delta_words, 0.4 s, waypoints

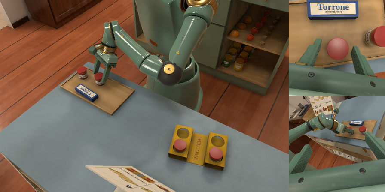R -291 474 1118, 21 34 -92, -93 36 -8, 110. L -225 738 798, -37 89 -27, -59 0 81, 62. Base. Camera 1568, -3 74 67, 100 4 0

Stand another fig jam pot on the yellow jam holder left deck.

R right 0 L right 0 tipaway 0 close 32 B500500499
